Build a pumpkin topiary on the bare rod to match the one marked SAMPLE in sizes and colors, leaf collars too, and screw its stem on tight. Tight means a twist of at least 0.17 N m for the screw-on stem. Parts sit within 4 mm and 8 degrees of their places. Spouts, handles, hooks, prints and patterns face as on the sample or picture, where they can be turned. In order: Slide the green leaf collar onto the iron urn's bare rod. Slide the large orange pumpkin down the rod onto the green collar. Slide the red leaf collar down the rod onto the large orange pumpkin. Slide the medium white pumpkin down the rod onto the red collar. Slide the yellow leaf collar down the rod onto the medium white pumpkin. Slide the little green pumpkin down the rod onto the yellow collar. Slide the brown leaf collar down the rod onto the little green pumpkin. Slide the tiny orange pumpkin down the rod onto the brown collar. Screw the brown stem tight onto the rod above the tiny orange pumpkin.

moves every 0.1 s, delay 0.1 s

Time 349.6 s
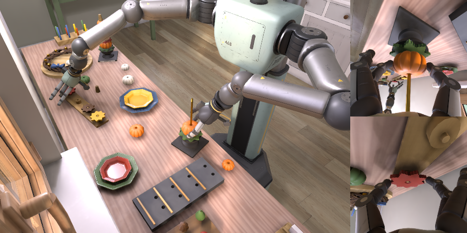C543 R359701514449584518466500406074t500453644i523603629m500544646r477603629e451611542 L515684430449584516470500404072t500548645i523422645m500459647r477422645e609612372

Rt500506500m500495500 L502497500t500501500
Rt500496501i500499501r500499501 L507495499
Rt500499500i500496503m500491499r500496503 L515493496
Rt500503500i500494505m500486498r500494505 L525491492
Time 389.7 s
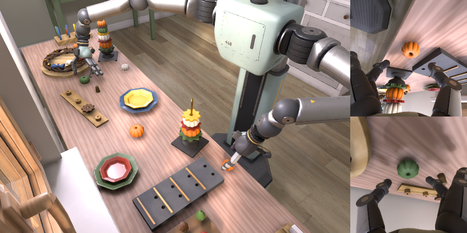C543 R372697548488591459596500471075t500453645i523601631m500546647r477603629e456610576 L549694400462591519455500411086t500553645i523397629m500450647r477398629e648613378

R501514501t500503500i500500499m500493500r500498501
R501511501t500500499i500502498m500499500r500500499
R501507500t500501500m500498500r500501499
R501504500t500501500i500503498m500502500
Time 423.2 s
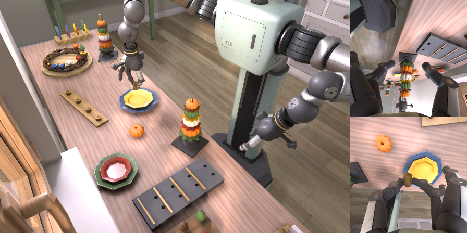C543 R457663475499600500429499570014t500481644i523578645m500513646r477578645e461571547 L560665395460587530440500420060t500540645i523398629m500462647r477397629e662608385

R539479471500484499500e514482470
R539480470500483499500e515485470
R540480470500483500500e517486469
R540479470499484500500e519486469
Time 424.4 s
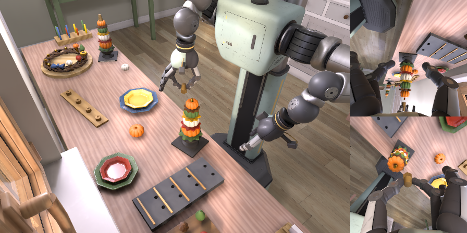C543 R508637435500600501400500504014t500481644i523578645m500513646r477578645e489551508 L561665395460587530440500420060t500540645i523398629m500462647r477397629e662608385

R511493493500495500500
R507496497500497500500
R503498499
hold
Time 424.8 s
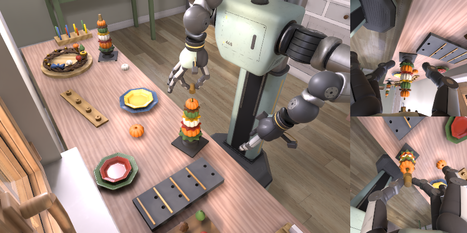C543 R514634431499600500400499495014t500481644i523578645m500513646r477578645e495549504 L560665395460587530440500420060t500540645i523398629m500462647r477397629e662608385

hold
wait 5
L500499502
R499500503 L499499503
hold
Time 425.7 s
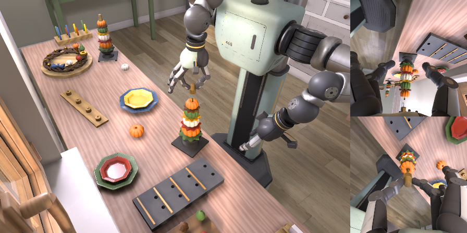C543 R514634431500600500400500495014t500481644i523578645m500513646r477578645e495549504 L561665395460587530440500420060t500540645i523398629m500462647r477397629e662608385

R499500503
hold
L500499502
hold
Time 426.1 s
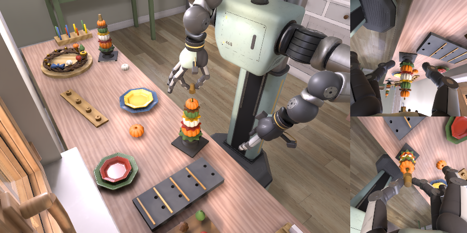C543 R513635431500600500400500495014t500481644i523578645m500513646r477578645e494549505 L560665395460587530440500420060t500540645i523398629m500462647r477397629e662608385

R501503501
R501508501
R500512501 L500499501
R499513501
R500511502
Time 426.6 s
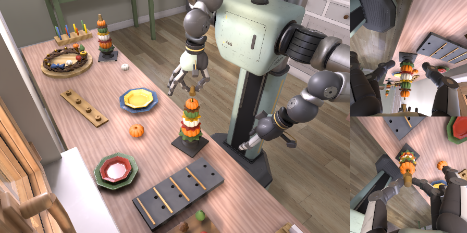C543 R514638431500600500400500495014t500481644i523578645m500513646r477578645e493551504 L560665395460587530440500420060t500540645i523398629m500462647r477397629e662608385

R500509502
R500506502
R500505502
R500504502
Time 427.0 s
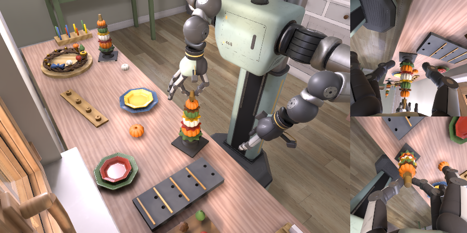C543 R513642431500600500400500495014t500481644i523578645m500513646r477578645e492553503 L560665395460587530440500420060t500540645i523398629m500462647r477397629e662608385

hold
R500501503
hold
R500501503500501500500m500488495r500499500 Lm500499500
R500501503500515500500t500512496m500482492r500501500 L497502504t500504500m500495500
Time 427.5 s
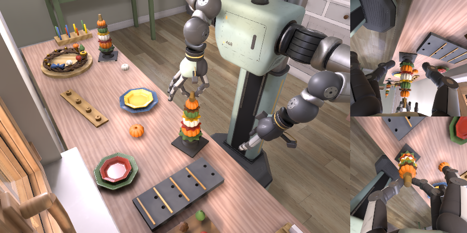C543 R514643430500600500400500495014t500481644i523578645m500513646r477578645e491553502 L560665395460587530440500420060t500540645i523398629m500462647r477397629e662608385

R501501504500536500500t500513495m500480490r500501500e496505497 L493506507501501501500t500506500m500494500
R501501503499549500500r500499500e499502498 L486513511502503502500t500505500
R501501503499552500500m500480491r500499500e500501498 L479519515502503503500
R501500503499552500500t500513495r500499500e501500498 L473525520502504503500
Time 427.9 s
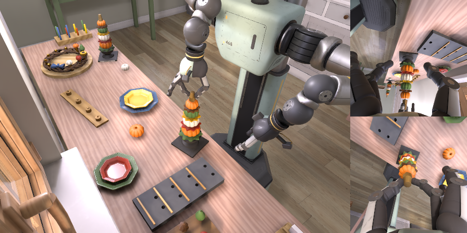C543 R514643431500600500408500538013t500482644i523578645m500513645r477579645e490554502 L557668397460586532438501421069t500544645i523398629m500457647r477397629e660608383

R501501503499552500500e501502497 L469529523503505504500
R501501502500553500500e502501497 L467532524503505504500
R502500502500553500500e502502497 L467532525503505504500
R501501502499552500500e502501497 L468530523503505504500e465507488
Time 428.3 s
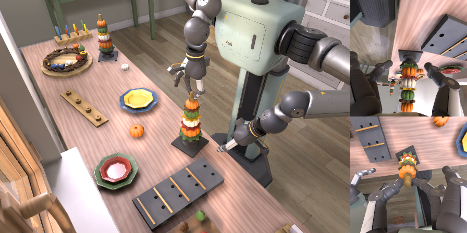C543 R514643431500600500460500592013t500481644i523578645m500512645r477578645e490554502 L544681406458582539433501426071t500545645i523398629m500456647r477397629e648609378

R501501501499552500500e501502497 L471528521503504504500e466509490
R501500501500553500500e502501496 L476523518502503504500e472510493
R501501501500552500500e501502496 L482517513502502503500
R500501501499552501500e501501497 L487511510
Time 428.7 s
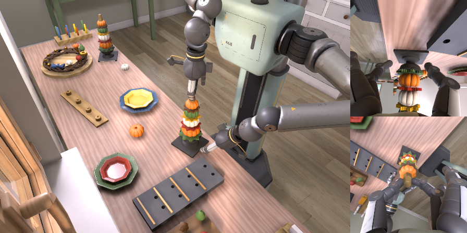C543 R515643430500600500535500594013t500481644i523578645m500512645r477578645e491554501 L531693415457578545428501430071t500545645i523398629m500456647r477397629e634613373

R500500501499552500500e500502497 L491509510500501501500
R500501501499553500500e501501498 L491510511
R499501501499552500500e501502497 L489511512
R499500501500552500500e501501497 L489511512
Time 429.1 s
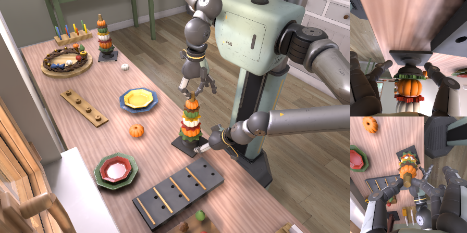C543 R515643430500600500591500542013t500481644i523578645m500512645r477578645e491554501 L526698420457577547427500432071t500545645i523398629m500456647r477397629e628616372

R499501501500552500500e500502497 L491511510500500500500
R499501502499552500500e501501498 L495509506
R498501502499552500500e499502499 L498508503
R498501502499552500500e500502498 L500506502
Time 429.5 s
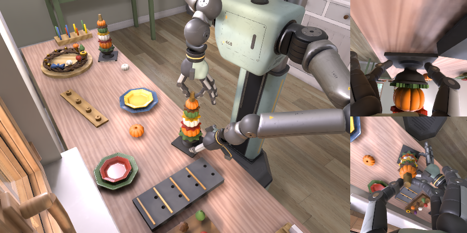C543 R515643429500600500594500467013t500481644i523578645m500512645r477578645e491554501 L523703423457577547427500432071t500545645i523398629m500456647r477397629e622618372

R498501502500552500500e499502498 L501507502
R498501503500552500500e500501499 L501509501t500501500
R498501503499552500500e499502499 L501511501
R498501503499552500500e500501500 L501512502
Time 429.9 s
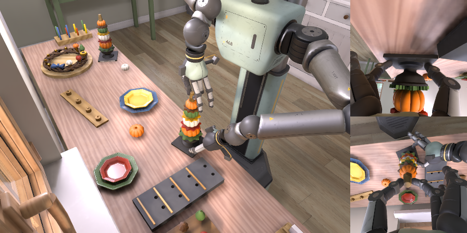C543 R514643429500600500545500411013t500482644i523578645m500513645r477578645e491554501 L522703423455576547427499432071t500545645i523398629m500456646r477397629e622619372

R498501503500552500500
R499501504500552500500e495508496 Lt500503501
R499501503500551500500e498503499 Lm500501502
R499501503500537500500
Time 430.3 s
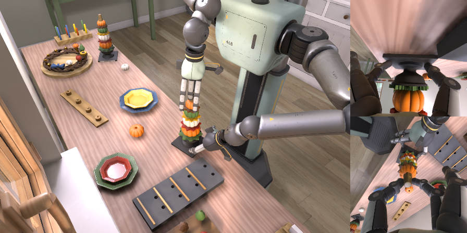C543 R514643430500600500469500405013t500482644i523578645m500513645r477578645e489556501 L522703423455576547427499432071t500544644i523398629m500455646r477397629e622619372

R499501503500516500500
Lt500504501
Lm500501502
Rt500512496m500482492
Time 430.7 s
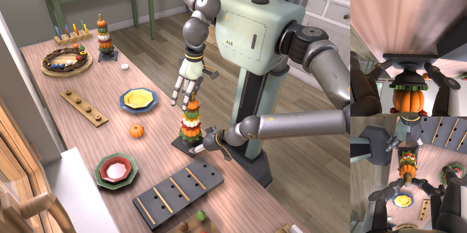C543 R513643430500600500440500420013t500482644i523578645m500513645r477578645e489557501 L522703423455576547427499432071t500545645i523398629m500456646r477397629e622619372

R500500502t500505498m500491497 L501512502
R501500502t500499500m500499500 Lt500504501m500501502
R502500502m500501500
R502499502500499500500t500499500 Lt500505501
R502499501500484500500t500499500e506494501
R501500501501462500500t500497500m500500499
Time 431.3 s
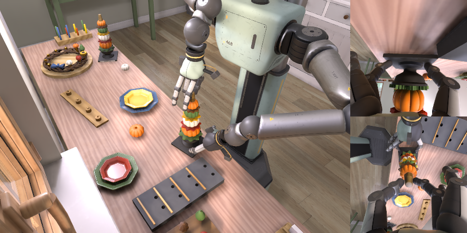C543 R514643430500600500442499418018t500481644i523578645m500517646r477578645e489556501 L522703423455576547427499432071t500545645i523398629m500456647r477397629e622619372

R500500501501449500500t500495500i500504498m500504499r500505498
R500500501501446499500i500514492m500506500r500514492e511489504 Lt500505500
R499500501501446499500i500517491m500506500r500517491
R499500501501447500500t500498501i500514491m500503501r500516490 Lt500506500m500501501
